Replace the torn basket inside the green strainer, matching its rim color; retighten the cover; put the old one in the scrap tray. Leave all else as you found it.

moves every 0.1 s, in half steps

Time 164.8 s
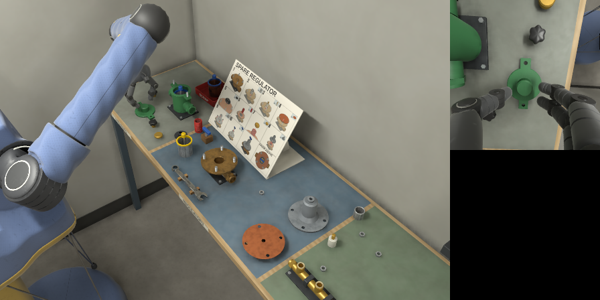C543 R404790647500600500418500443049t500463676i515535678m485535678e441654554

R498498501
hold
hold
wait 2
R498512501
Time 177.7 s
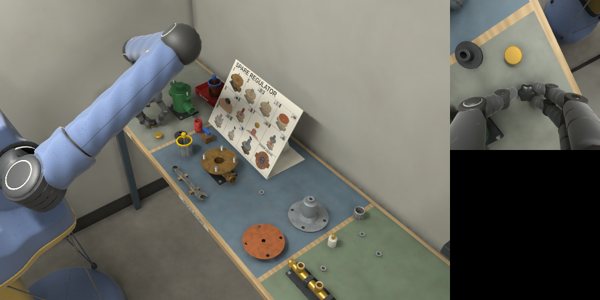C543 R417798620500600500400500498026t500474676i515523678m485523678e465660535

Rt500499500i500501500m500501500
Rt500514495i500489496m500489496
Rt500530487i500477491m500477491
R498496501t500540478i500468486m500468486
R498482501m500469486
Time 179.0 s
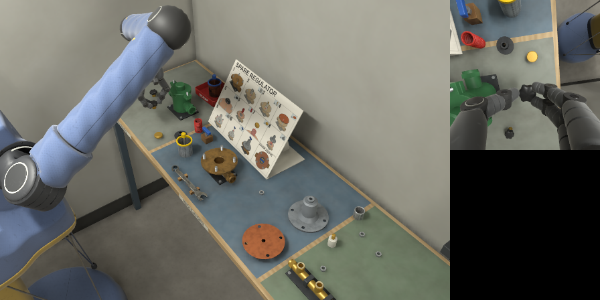C543 R422773622499600500411499454021t500478675i515522677m485522677e458642527

R531472513499416498500e475466493
R531472513502416499500e475468495
R529476512500416500500e474470498
R529478512500416500500e471472501
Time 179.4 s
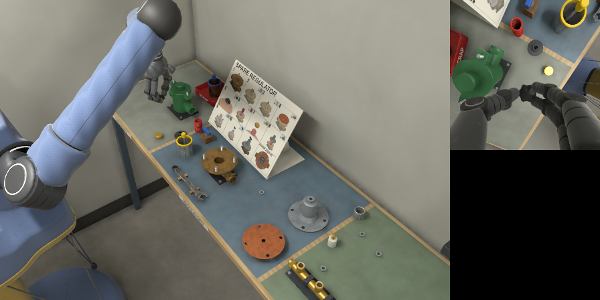C543 R430768624500600500456499410021t500478675i515522677m485522677e452634525

R530480514502416499500e471474501
R531478513502416499500
R531478511500416500500
R529480512499414498500
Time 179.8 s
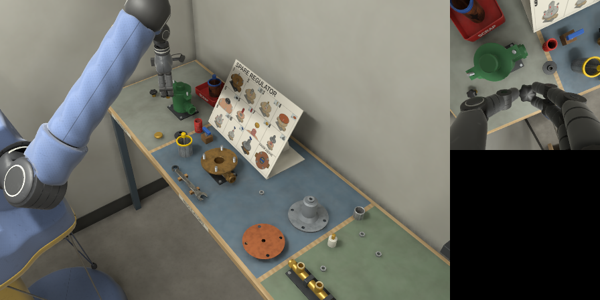C543 R437764627500600500518500402021t500478675i515522677m485522677e445628525

R529480512502414499500e463476510
R530478514502416499500
R529480512500416500500
R529482512500416500500
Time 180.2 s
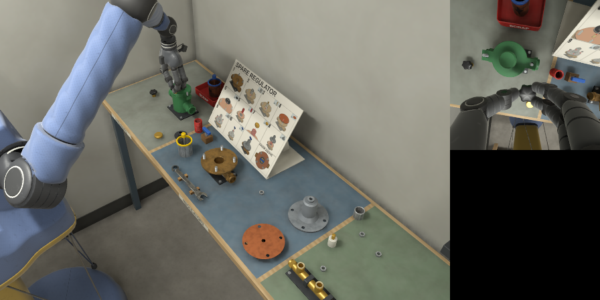C543 R444760630500600500573500432021t500478675i515522677m485522677e437622527

R529484512502416499500
R531486511502416499500
R529488512500416500500e488504516
R527498512500420500500e511520515
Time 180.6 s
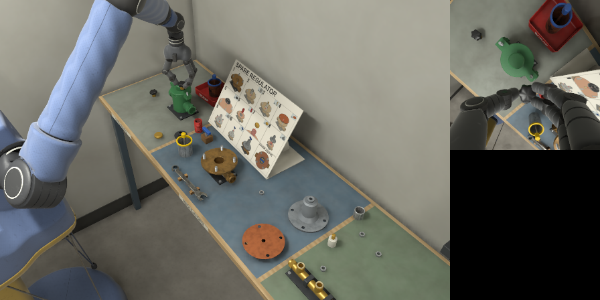C543 R451757633500600500599500489021t500478675i515522677m485522677e431619529

R525508511500430500500e523526514
R514514506500456500500e523526512
R503514501501484497500e522522510
R496510499501496497500e521520506
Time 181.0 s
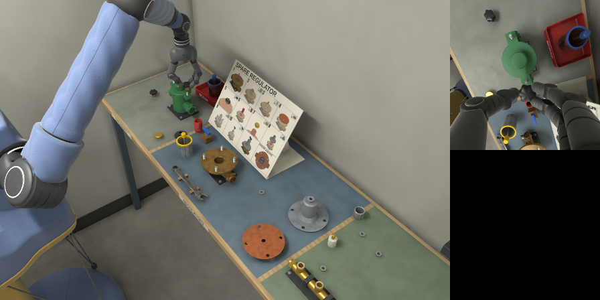C543 R455761634500600500597500523021t500478675i515522677m485522677e436623530

Re518518505
hold
hold
R498498501
hold
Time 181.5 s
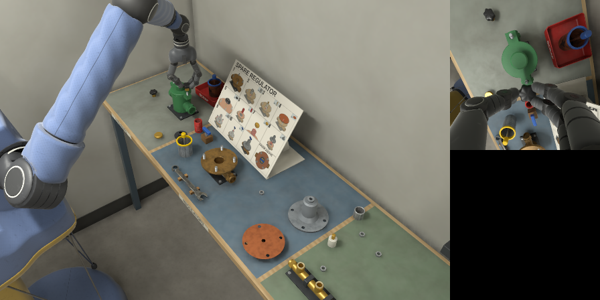C543 R455761634500600500597500523021t500478675i515522677m485522677e438625530

hold
R497496499498500501500
hold
R496498501500500500500
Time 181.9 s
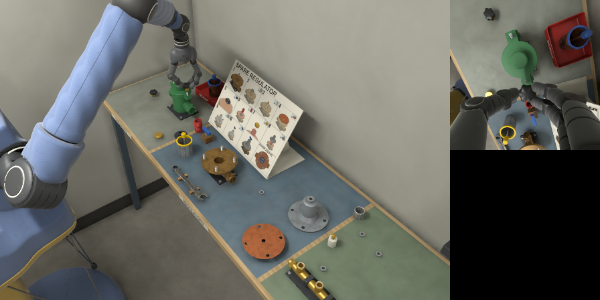C543 R455761634500600500597500523021t500478675i515522677m485522677e437625530

hold
R496504506e511514509
R494510508e517522513
R494512508e519526513
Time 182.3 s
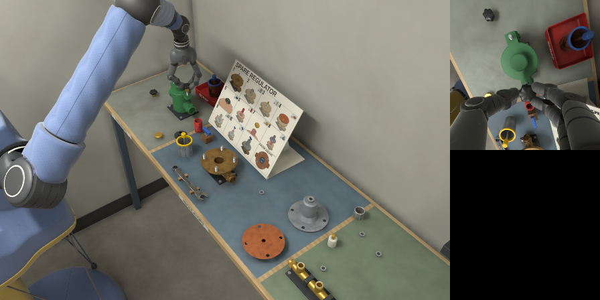C543 R454763635500600500597500523021t500478675i515522677m485522677e439627531

R496510506e519524508
R496508501
R496510499
R496510499t500537480i500467485e513518508
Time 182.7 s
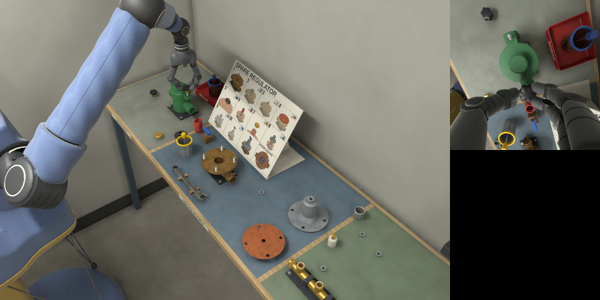C543 R454766636500600500597500523021t500478675i515522677m485522677e442629532

R496510501e519522507
R498512501e521524506
R497512499e519524507
Re513518506
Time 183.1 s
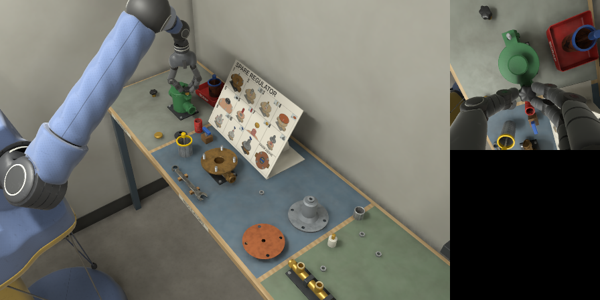C543 R454768636500600500597500523021t500478675i515521677m485522677e445633532

R497502499
hold
hold
R497502499500516500500
R498502501500536500500
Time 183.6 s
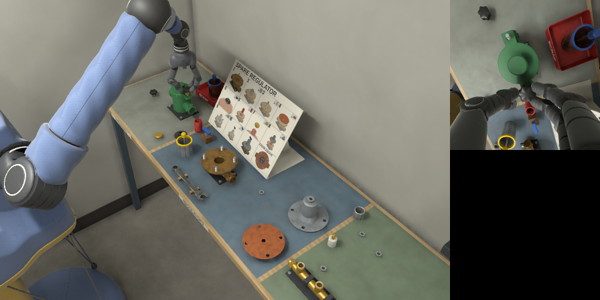C543 R454768636501600500598499519021t500478675i515521677m485522677e446634532

R496502501501566502500e540540502
R496502501501592502500
R497502503499604503500
R497502503498606501500
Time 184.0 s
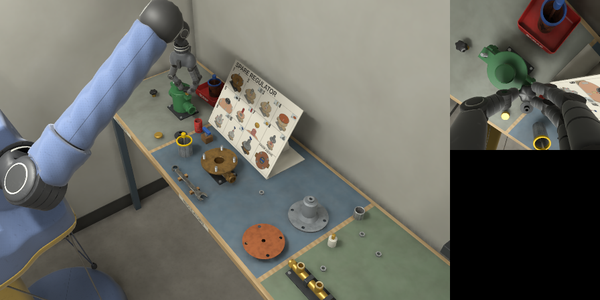C543 R454768637500600500591500459021t500478675i515521677m485522677e454641531

R495502504500606500500
R497502503500606500500
R497502503501606502500
R497502503501606502500
